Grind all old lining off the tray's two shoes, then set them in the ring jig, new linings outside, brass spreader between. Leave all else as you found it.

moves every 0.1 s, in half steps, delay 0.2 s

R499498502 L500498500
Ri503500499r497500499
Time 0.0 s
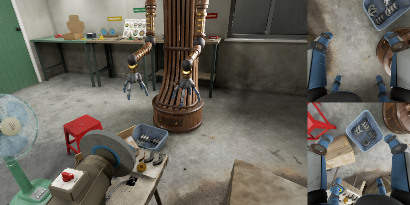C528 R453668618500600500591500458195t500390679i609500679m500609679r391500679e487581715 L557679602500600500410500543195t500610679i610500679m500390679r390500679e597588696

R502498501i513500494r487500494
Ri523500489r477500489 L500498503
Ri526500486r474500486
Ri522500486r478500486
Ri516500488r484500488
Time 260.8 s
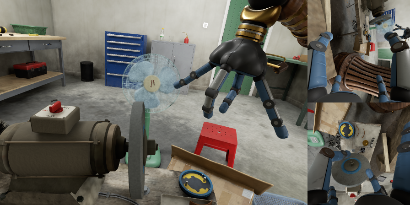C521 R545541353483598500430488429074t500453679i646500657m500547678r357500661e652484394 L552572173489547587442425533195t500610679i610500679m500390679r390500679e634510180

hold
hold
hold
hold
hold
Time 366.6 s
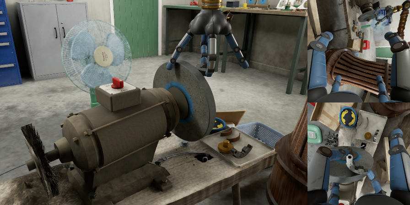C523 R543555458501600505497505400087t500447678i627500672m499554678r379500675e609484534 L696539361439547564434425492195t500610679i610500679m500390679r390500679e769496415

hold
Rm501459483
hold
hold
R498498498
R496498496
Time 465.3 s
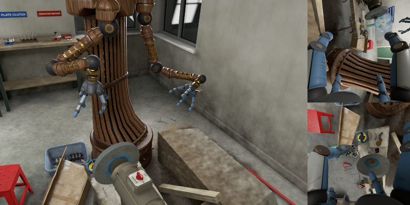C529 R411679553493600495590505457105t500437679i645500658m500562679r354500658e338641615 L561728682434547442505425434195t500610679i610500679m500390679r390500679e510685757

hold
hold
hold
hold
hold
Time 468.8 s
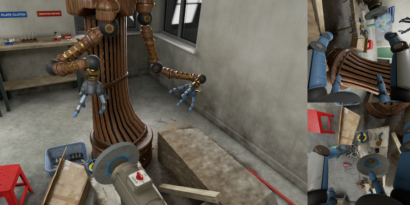C529 R411679553493600495590505457105t500437679i645500658m500562679r354500658e338641615 L561728682434547442505425434195t500610679i610500679m500390679r390500679e510685757

hold
hold
hold
hold
hold
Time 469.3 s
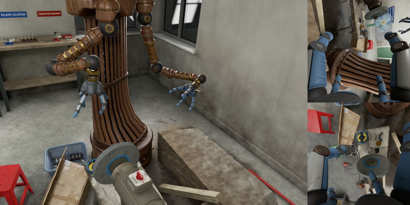C529 R411679553493600495590505457105t500437679i645500658m500562679r354500658e338641615 L561728682434547442505425434195t500610679i610500679m500390679r390500679e510685757

hold
hold
hold
hold
hold
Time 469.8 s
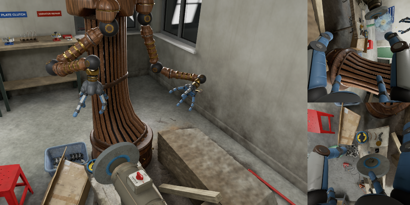C529 R411679553493600495590505457105t500437679i645500658m500562679r354500658e338641615 L561728682434547442505425434195t500610679i610500679m500390679r390500679e510685757

hold
hold
hold
hold
hold
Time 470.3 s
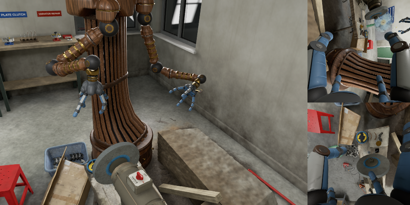C529 R411679553493600495590505457105t500437679i645500658m500562679r354500658e338641615 L561728682434547442505425434195t500610679i610500679m500390679r390500679e510685757

hold
hold
hold
hold
R538514462496522494500t500503500m500497500e526516461
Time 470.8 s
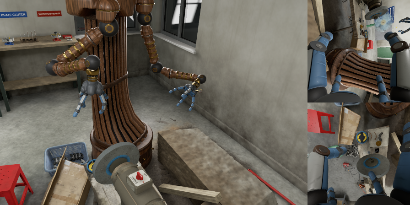C529 R411679553493600495590505457105t500437679i645500658m500562679r354500658e338641615 L561728682434547442505425434195t500610679i610500679m500390679r390500679e510685757

R580528424491546486500t500509500m500491500e548520421
R599534409491554484500t500513500m500488500e566534417
R597534407491552484500t500513500m500488500e566528422
R595532407493552482500t500513500m500488500e564520425
R593530407493552484500t500513500m500488500e573524430
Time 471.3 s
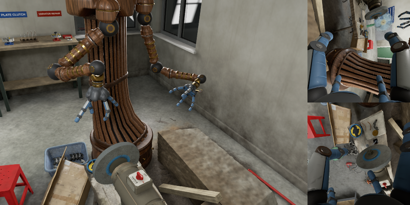C529 R428685537499600492572495430086t500448679i646500658m500554679r354500658e350647598 L561728682434547442505425434195t500610679i610500679m500390679r390500679e510685757

R593528405493552484500t500513500m500487500
R585526409495548486500t500513500m500487500
R553516443498530492500t500513500m500487500
R517504481t500513500m500487500
R498496500496502498500t500506499m500487499
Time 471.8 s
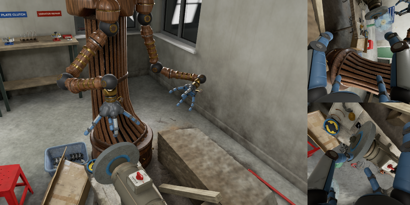C529 R452693511506599489532488406049t500468679i646500658m500536679r354500658e370652581 L561728682434547442505425434195t500610679i610500679m500390679r390500679e510685757

Rt500506499m500493499
R500498502498500498500m500494499
Rt500508497i498500502m500491495r502500501
Rt500501500i501500500m500498500r500500499
Rt500505497i498500502m500491496r501500501
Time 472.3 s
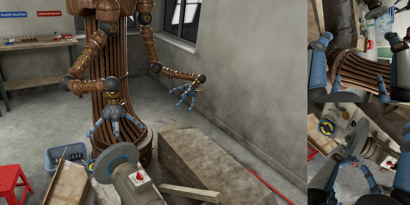C529 R453694510507599487530486406023t500479678i646500658m500523679r354500658e370653582 L561728682434547442505425434195t500610679i610500679m500390679r390500679e510686757

Rt500510495i493500506m500485492r506500505
Rt500500501i500499500m500499500r499500500
Rt500494503i505500496m500507504
Ri505500496
Ri504500496
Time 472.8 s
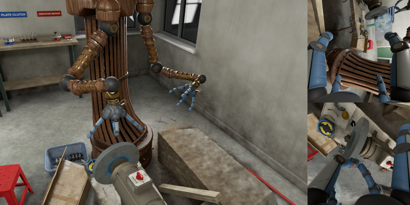C529 R453694510507599487530486406005t500486676i640500663m500511674r357500660e370653582 L561728682434547442505425434195t500610679i610500679m500390679r390500679e510686757

hold
hold
Ri501500499
hold
hold
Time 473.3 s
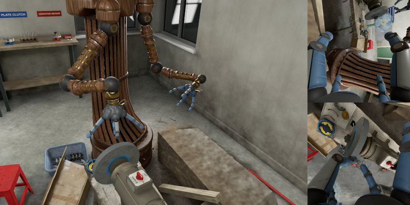C529 R453694510507599487530486406021t500479678i646500657m500520678r354500658e370653582 L561728682434547442505425434195t500610679i610500679m500390679r390500679e510686757

hold
hold
hold
hold
hold
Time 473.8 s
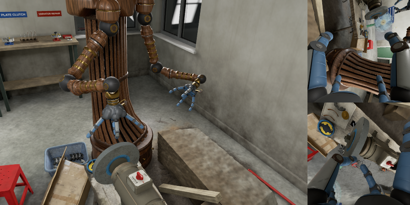C529 R453694510507599487530486406021t500479678i646500657m500520678r354500658e370653582 L561728682434547442505425434195t500610679i610500679m500390679r390500679e510686757

hold
hold
hold
hold
hold
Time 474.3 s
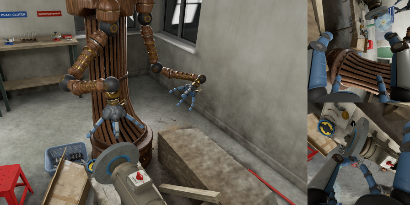C529 R453694510507599487530486406021t500479678i646500657m500520678r354500658e370653582 L561728682434547442505425434195t500610679i610500679m500390679r390500679e510686757

hold
hold
hold
hold
hold
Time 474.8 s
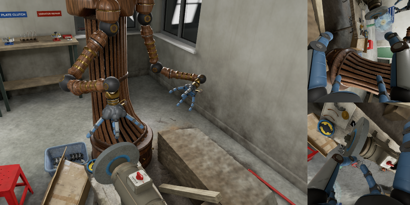C529 R453694510507599487530486406021t500479678i646500657m500520678r354500658e370653582 L561728682434547442505425434195t500610679i610500679m500390679r390500679e510686757

R536508458500520496500
R572518412502542492500e575494434
R587526393504550492500e579466410
R582522388504550494500e583456410
R578516390504548496500
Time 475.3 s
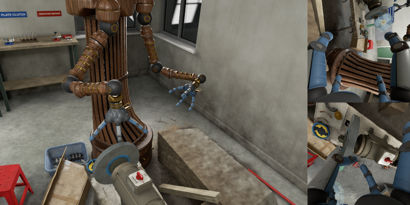C529 R462697498508599488510487401021t500479678i646500657m500520678r354500658e382650570 L561728682434547442505425434195t500610679i610500679m500390679r390500679e510686757

R577516396502548496500
R571514400502544496500
R565514407502542496500
R550510429500532498500
R526502467498516498500
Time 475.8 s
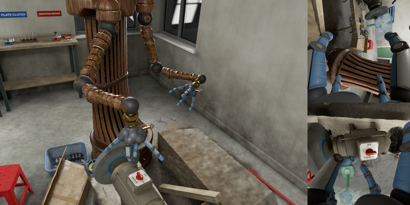C529 R482703469506599491467494406021t500479678i646500657m500520678r354500658e410637550 L561728682434547442505425434195t500610679i610500679m500390679r390500679e510686757

hold
hold
R498496502496500500500
hold
hold
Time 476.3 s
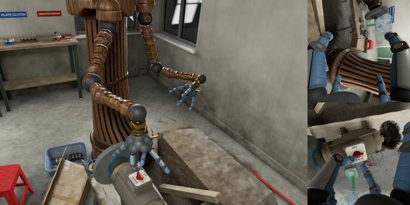C529 R487703462506599490456493410021t500479678i646500657m500520678r354500658e415635548 L561728682434547442505425434195t500610679i610500679m500390679r390500679e509686757

hold
hold
hold
hold
hold
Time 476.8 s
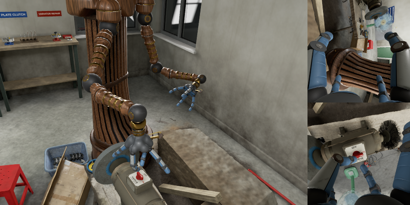C529 R488704462505599490456493410021t500479678i646500657m500520678r354500658e415635548 L561728682434547442505425434195t500610679i610500679m500390679r390500679e510686757

hold
hold
hold
hold
hold
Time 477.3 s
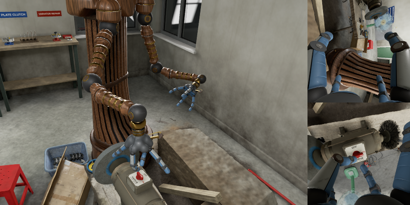C529 R488704462505599490456493410021t500479678i646500657m500520678r354500658e415635548 L561728682434547442505425434195t500610679i610500679m500390679r390500679e510686757

hold
hold
hold
hold
hold
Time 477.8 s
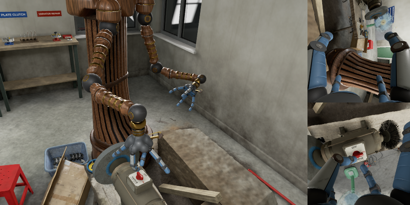C529 R488704462505599490456493410021t500479678i646500657m500520678r354500658e415635548 L561728682434547442505425434195t500610679i610500679m500390679r390500679e510686757

hold
hold
hold
hold
hold
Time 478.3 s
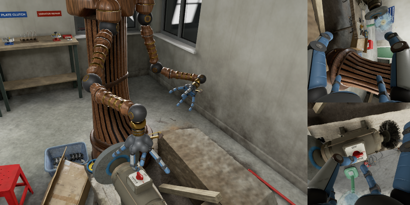C529 R488704462505599490456493410021t500479678i646500657m500520678r354500658e415635548 L561728682434547442505425434195t500610679i610500679m500390679r390500679e510686757

hold
hold
hold
hold
hold
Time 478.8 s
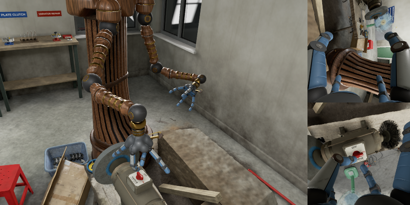C529 R488704462505599490456493410021t500479678i646500657m500520678r354500658e415635548 L561728682434547442505425434195t500610679i610500679m500390679r390500679e510686757

hold
hold
hold
R498500502
R498516502502500500500
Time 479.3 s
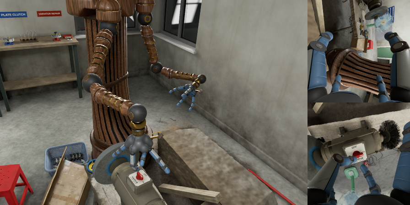C529 R488704462505599490456493410021t500479678i646500657m500520678r354500658e415635548 L561728682434547442505425434195t500610679i610500679m500390679r390500679e510686757

R498534500504500498500
R498540502
R498538502
R500538502e512498497
R500534502e508490494
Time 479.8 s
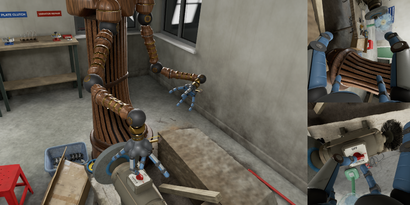C529 R487711461506599492456495410021t500479678i646500657m500520678r354500658e417637549 L561728682434547442505425434195t500610679i610500679m500390679r390500679e510686757

R498518502
R498504504
hold
hold
hold
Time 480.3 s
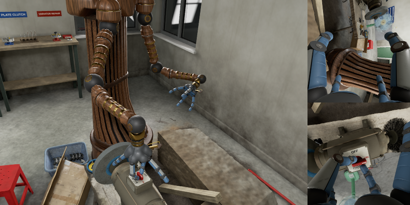C529 R487718461506599492456495410021t500479678i646500657m500520678r354500658e417636549 L561728682434547442505425434195t500610679i610500679m500390679r390500679e510685757

hold
hold
R502496502
hold
hold
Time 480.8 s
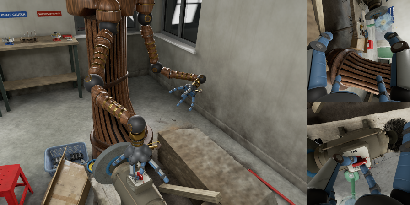C529 R487718461506599491456495410021t500479678i646500657m500520678r354500658e417636548 L561728682434547442505425434195t500610679i610500679m500390679r390500679e510685757

R498498504
hold
hold
R498496502498468504500
R498496502496436506500
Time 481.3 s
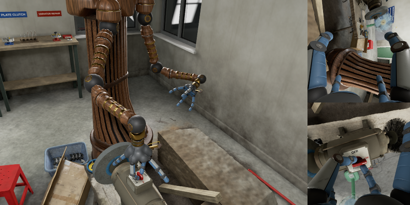C529 R488718462506599491456495410021t500479678i646500657m500520678r354500658e417636549 L561728682434547442505425434195t500610679i610500679m500390679r390500679e510685757

R498496502494424506500
R496496502494424506500
R496496502496426508500t500501500
R494498502496426508500m504499500
R494496500496424506500t500502500m505499500
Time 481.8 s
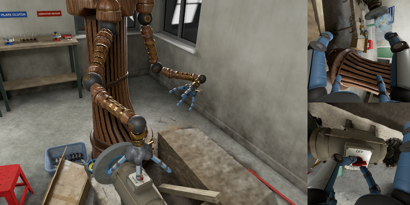C529 R488718462506599491514490402024t500478679i646500657m496522679r354500658e416632546 L561728682434547442505425434195t500610679i610500679m500390679r390500679e510685757

R494496500494424506500m505499500e500492494
R496496500494426506500e506506502
R498498502496426506500m500499500
R498498502496424506500
R498496502494426506500m499499499e506500500
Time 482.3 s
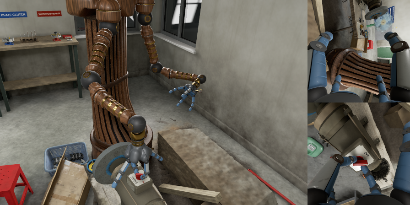C529 R487718462506599492580490441023t500479679i646500657m501522679r354500658e415631546 L561728682434547442505425434195t500610679i610500679m500390679r390500679e510686757

R498488502494436506500e508510504
R500478502496448504500e504500498
R500460502498470502500e498486492
R498442504t500500499e494492496
R497422510e488498501
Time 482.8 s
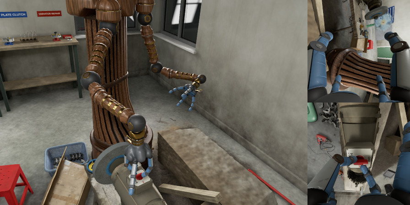C529 R487715462506599491599493489023t500479680i646500657m500521679r354500658e413630545 L561728682434547442505425434195t500610679i610500679m500390679r390500679e510686757

R489412519500500500500e478492497
R487404521e474480493
R487412523e482484495
R493444514e496494498
hold
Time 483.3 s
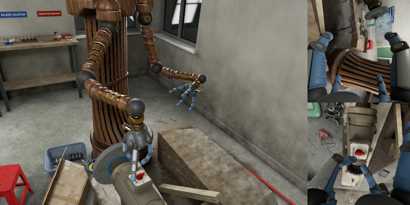C529 R485693465506599490599493491022t500479679i646500657m500521679r354500658e406628545 L561728682434547442505425434195t500610679i610500679m500390679r390500679e510685757

hold
hold
hold
hold
R498496504
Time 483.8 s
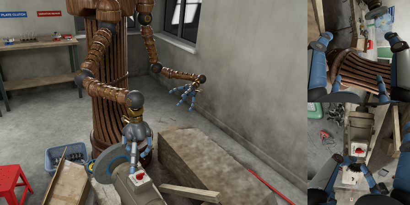C529 R485689466506599491599493491022t500479679i646500657m500521679r354500658e406628545 L561728682434547442505425434195t500610679i610500679m500390679r390500679e510685757

hold
hold
hold
hold
hold
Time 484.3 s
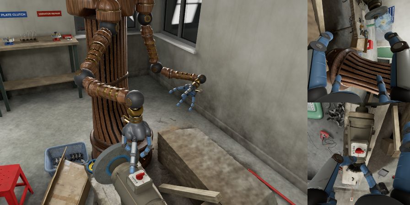C529 R485689466506599491599493491022t500479679i646500657m500521679r354500658e406628545 L561728682434547442505425434195t500610679i610500679m500390679r390500679e510685757

hold
hold
hold
hold
hold
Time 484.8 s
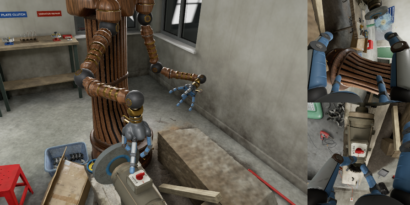C529 R485689466506599491599493491022t500479679i646500657m500521679r354500658e406628545 L561728682434547442505425434195t500610679i610500679m500390679r390500679e510685757

hold
hold
hold
hold
hold
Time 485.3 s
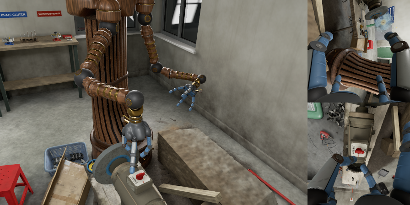C529 R485689466506599491599493491022t500479679i646500657m500521679r354500658e406628545 L561728682434547442505425434195t500610679i610500679m500390679r390500679e510685757

hold
hold
hold
hold
hold
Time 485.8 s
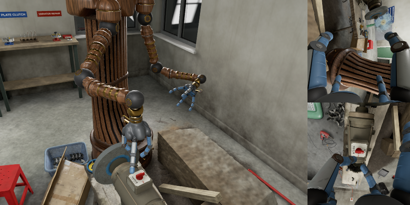C529 R485689466506599491599493491022t500479679i646500657m500521679r354500658e406628545 L561728682434547442505425434195t500610679i610500679m500390679r390500679e510685757

hold
hold
hold
hold
hold
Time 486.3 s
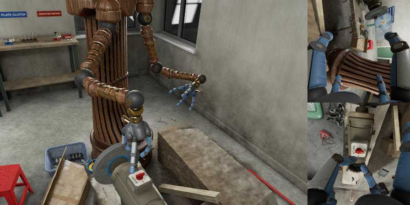C529 R485689466506599491599493491022t500479679i646500657m500521679r354500658e406628545 L561728682434547442505425434195t500610679i610500679m500390679r390500679e510685757

hold
hold
hold
hold
hold
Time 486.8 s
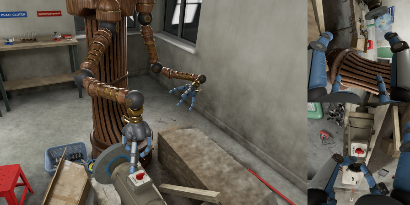C529 R485689466506599491599493491022t500479679i646500657m500521679r354500658e406628545 L561728682434547442505425434195t500610679i610500679m500390679r390500679e510685757

hold
hold
hold
hold
hold
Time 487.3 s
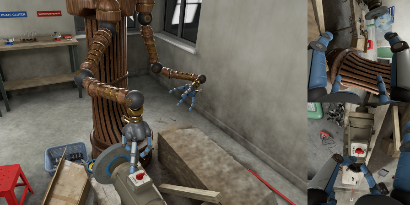C529 R485689466506599491599493491022t500479679i646500657m500521679r354500658e406628545 L561728682434547442505425434195t500610679i610500679m500390679r390500679e510685757

hold
hold
hold
hold
hold
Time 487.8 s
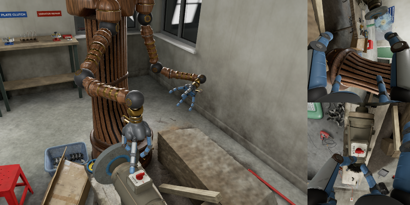C529 R485689466506599491599493491022t500479679i646500657m500521679r354500658e406628545 L561728682434547442505425434195t500610679i610500679m500390679r390500679e510685757

hold
hold
hold
hold
hold
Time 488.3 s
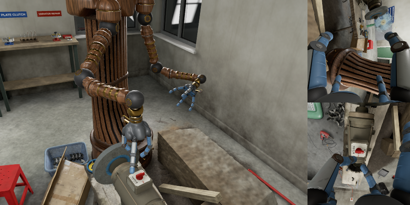C529 R485689466506599491599493491022t500479679i646500657m500521679r354500658e406628545 L561728682434547442505425434195t500610679i610500679m500390679r390500679e510685757

hold
hold
hold
hold
hold
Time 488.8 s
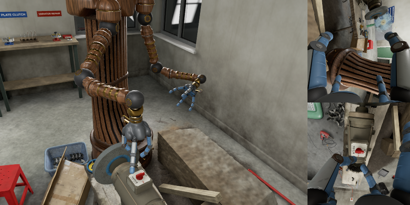C529 R485689466506599491599493491022t500479679i646500657m500521679r354500658e406628545 L561728682434547442505425434195t500610679i610500679m500390679r390500679e510685757

hold
hold
hold
hold
hold
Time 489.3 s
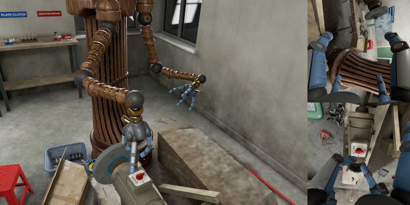C529 R485689466506599491599493491022t500479679i646500657m500521679r354500658e406628545 L561728682434547442505425434195t500610679i610500679m500390679r390500679e510685757

hold
hold
hold
hold
hold
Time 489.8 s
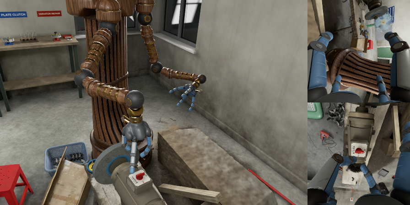C529 R485689466506599491599493491022t500479679i646500657m500521679r354500658e406628545 L561728682434547442505425434195t500610679i610500679m500390679r390500679e510685757

hold
hold
hold
hold
hold
